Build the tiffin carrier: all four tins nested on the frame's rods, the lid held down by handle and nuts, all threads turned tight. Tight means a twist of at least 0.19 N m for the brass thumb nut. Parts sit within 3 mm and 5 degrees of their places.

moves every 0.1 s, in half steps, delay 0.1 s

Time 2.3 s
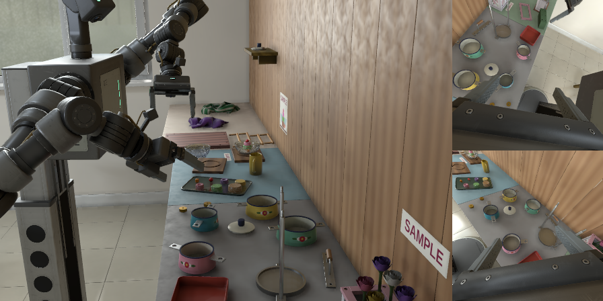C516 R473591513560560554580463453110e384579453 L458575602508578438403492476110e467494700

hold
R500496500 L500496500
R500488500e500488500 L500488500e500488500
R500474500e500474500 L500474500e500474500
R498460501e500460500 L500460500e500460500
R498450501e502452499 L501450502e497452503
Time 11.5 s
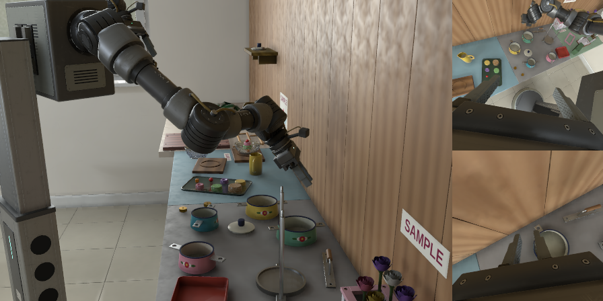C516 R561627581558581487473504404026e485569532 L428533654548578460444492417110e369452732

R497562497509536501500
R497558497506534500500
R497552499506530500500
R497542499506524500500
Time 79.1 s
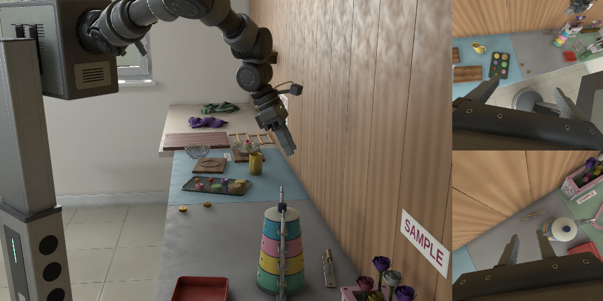C516 R541586538543590488475500403036e483487504 L419533664553578468458492410110e349450730

R501502491
L503500497
hold
hold
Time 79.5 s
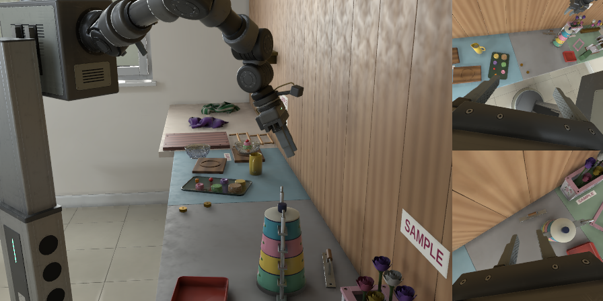C516 R541586536543590489474500403036e482486503 L420533662553578468457492410110e350452732

hold
hold
hold
hold
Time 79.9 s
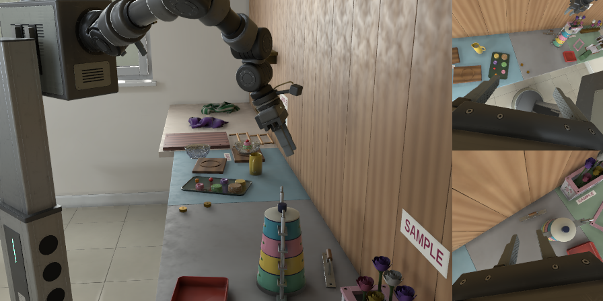C516 R541586536543590489474500403036e482486503 L420533663553578468457492410110e350452732

hold
R516510496502510499500
R532522488504522499500
R547532482506530498500
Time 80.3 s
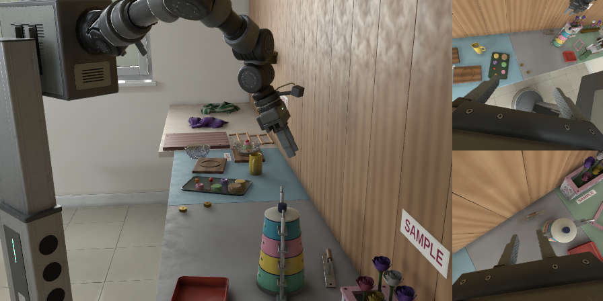C516 R543588535542590487468501405036e484488504 L419533663553578468457492410110e350452732

R554536480505534496500
R556538479505536496500
R554538480505538496500
R552538480507538495500
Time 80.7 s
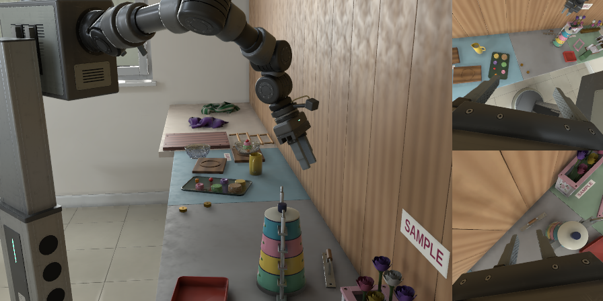C516 R554595531540589480447505416036e490497508 L420533663553578468457492410110e350452732

R551540481506538493500
R547542482504538494500
R541544485504538492500
R536548488504538492500
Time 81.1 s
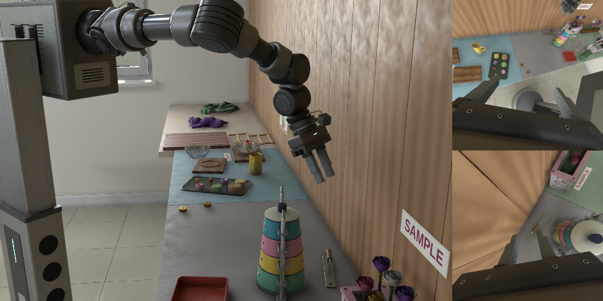C516 R564604527538589474427511432036e497508514 L420533663553578468457492410110e350452732

R528550489504538492500
R521554494504538492500
R515554494502538493500
R508558499502538493500
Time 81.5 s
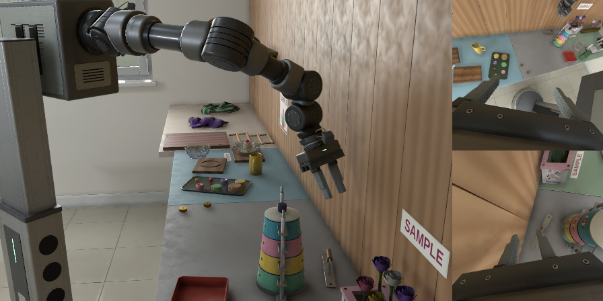C516 R568614526534588466413516454036e502519521 L420533663553578468457492410110e350452732

R504560500502538493500
R497562503502538493500
R491564504502538493500
R485566506501538491500
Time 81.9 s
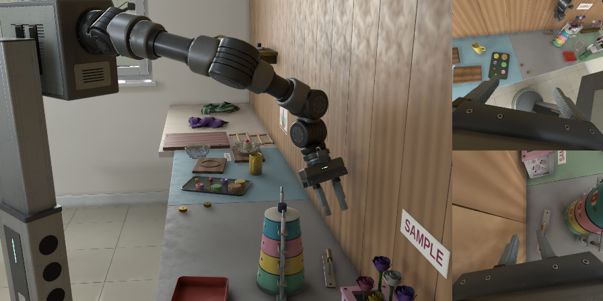C516 R568627526528587460405521478036e505531529 L420533663553578468457492410110e350452732

R481566507499538492500
R482564509500536494500
R482560509500532494500
R484550508498528494500
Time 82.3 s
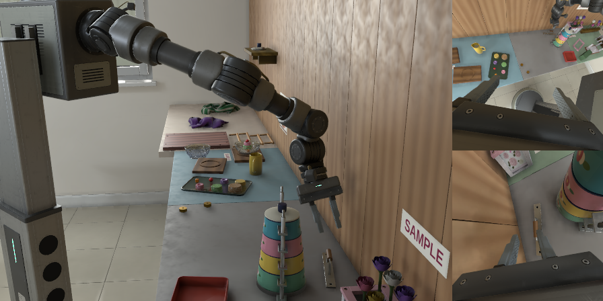C516 R565639527521586453403525502036e506542539 L420533663553578468457492410110e350452732

R487540505498522494500
R493524503499514498500
hold
hold
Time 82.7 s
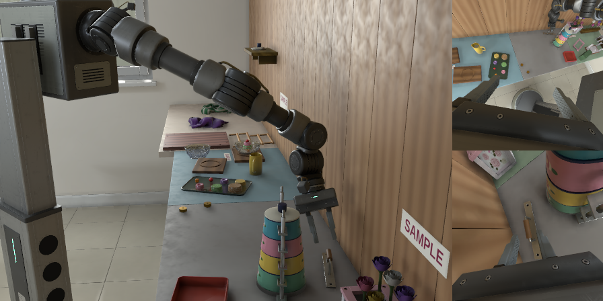C516 R563645528518585451405527513036e505548545 L420533663553578468457492410110e350452732

hold
R502510495
R506522487
R507530485
R507528485499500498500
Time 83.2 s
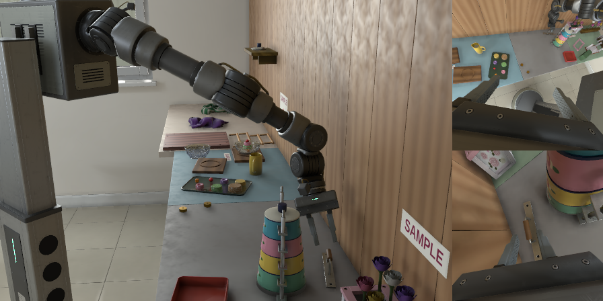C516 R564648526518585451405527513036e505551547 L420533663553578468457492410110e350452732

R505528485
R504528483
R505528485
R506522487
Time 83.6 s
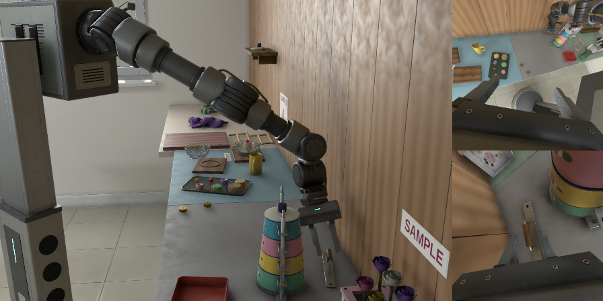C516 R565654523518585450405528512036e504556554 L420533663553578468457492410110e350452732

R504514492
hold
hold
R500498500500500500464
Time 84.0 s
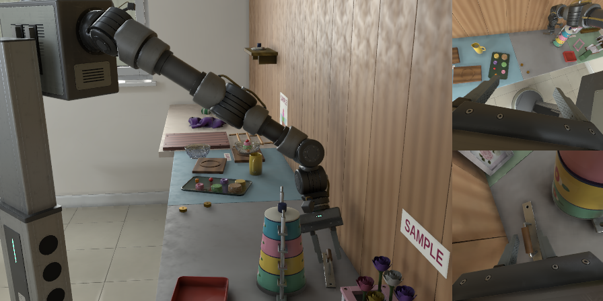C516 R566656522518585450405528512036e504559559 L420533663553578468457492410110e350452732

hold
hold
hold
hold
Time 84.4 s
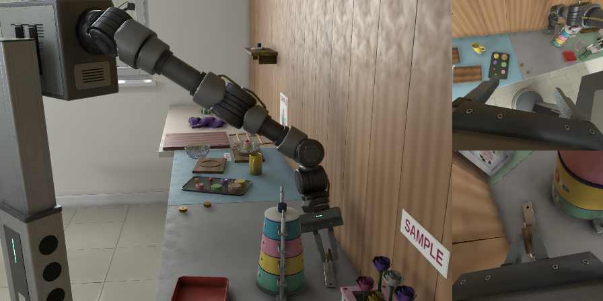C516 R566656522518585450405528512013e504559559 L420533663553578468457492410110e350452732

hold
hold
hold
R500478500
R500452500
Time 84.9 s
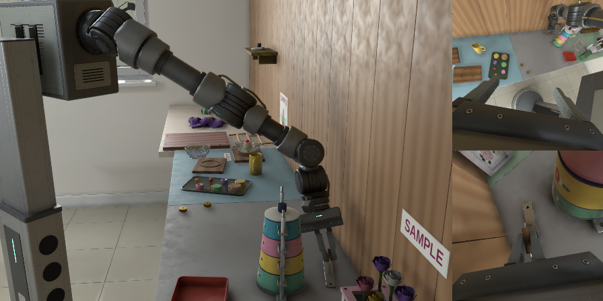C516 R566655523518585451405528512013e504558557 L420533663553578468457492410110e350452732

R498420494
R497404497502498499500
R499390498
R500382500501498497500
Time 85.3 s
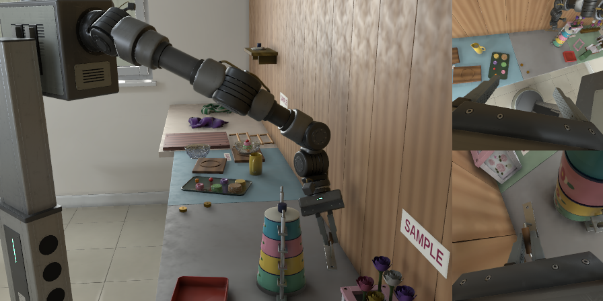C516 R566638522519585451405528511013e506542539 L420533662553578468457492410110e350452732

R501378502503496497500
R500378500505494496500
R502380499506494493500
R499380498508494493500
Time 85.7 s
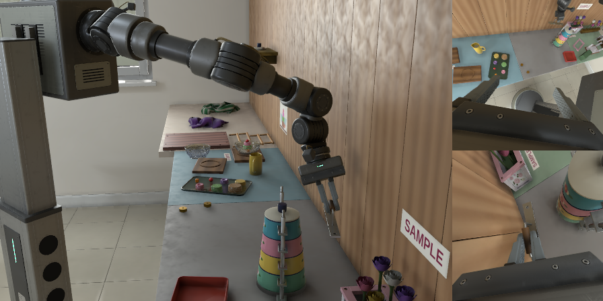C516 R566615522524586455405531509013e504526527 L420533663553578468457492410110e350452732

R486384492506494493500
R469390486505496496500
R441416475
R418444463498500501500e456424446
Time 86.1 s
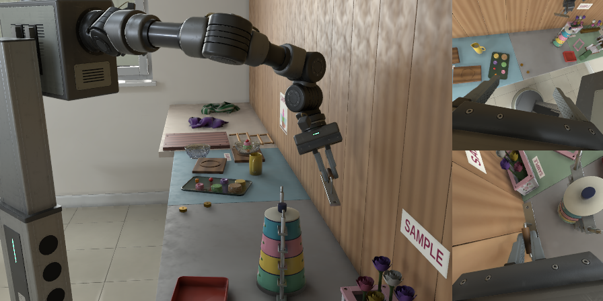C516 R561595520528587458406534507013e498509516 L420533663553578468457492410110e350452732

R400472454495502504500e455432453
R397488453494504507500
R404496455493504509500
R417500461493504509500
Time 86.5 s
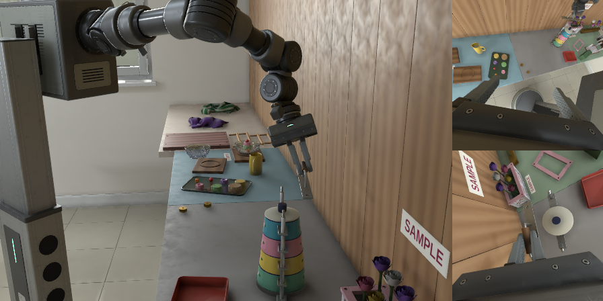C516 R542592511525586455405531507013e490497508 L420533663553578468457492410110e350452732

R438512472494504507500
R461524482
R482522492497502503500
hold
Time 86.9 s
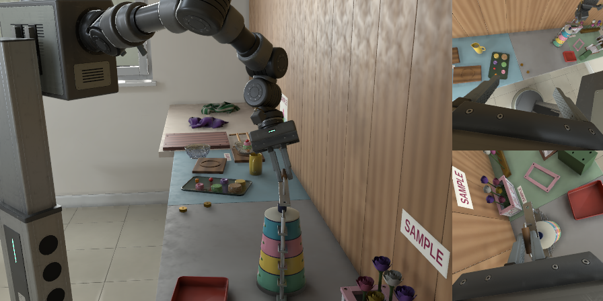C516 R533595507521585452404528508013e489495507 L420533663553578468457492410110e350452732

hold
hold
hold
hold
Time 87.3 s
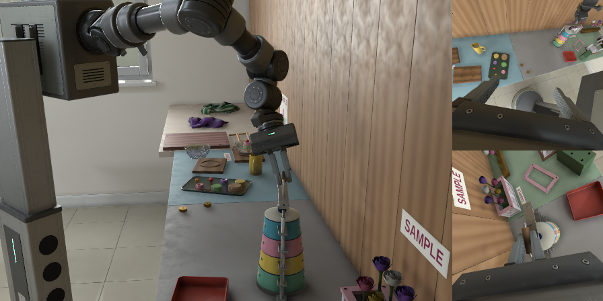C516 R533596507520585451404528508013e489496507 L420533663553578468457492410110e350452732

hold
hold
R498496501
R498496501
hold
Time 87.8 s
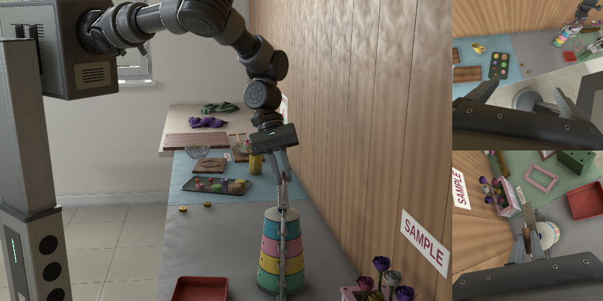C516 R533595507520585451404528508013e489495507 L420533663553578468457492410110e350452732

hold
R501500502
R501504502
R501508502
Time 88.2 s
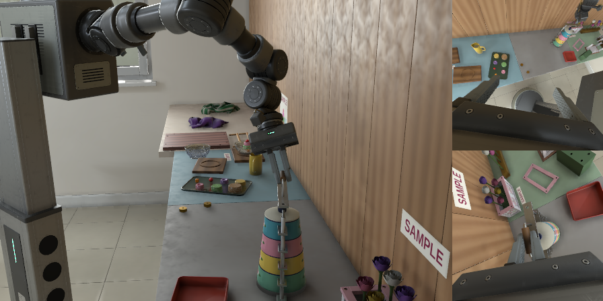C516 R533595507520585451404528508013e489496508 L420533663553578468457492410110e350452732

R500510500
R500510500
R498510501
R498508501
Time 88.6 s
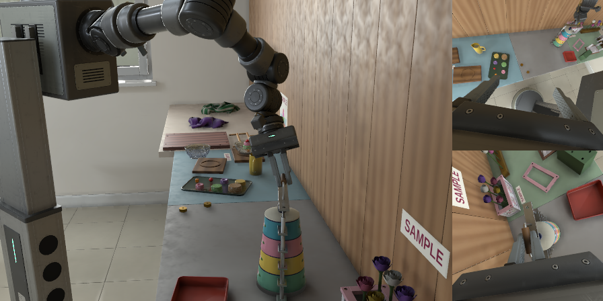C516 R533598507520585451404528508013e490497508 L420533663553578468457492410110e350452732

R499510503
R500510500
R500510500
R500508500
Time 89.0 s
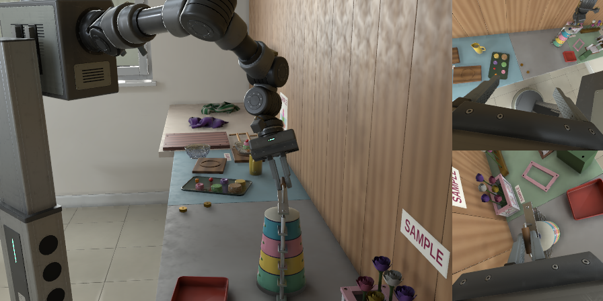C516 R533600507520585451404528508013e491498509 L420533663553578468457492410110e350452732

R499508503
R498508501
hold
hold
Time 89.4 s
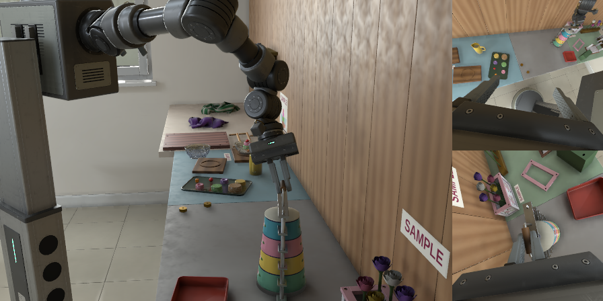C516 R533602507520585451404528508013e491499509 L420533663553578468457492410110e350452732

R500498500
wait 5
R500500500500500500521
hold
hold
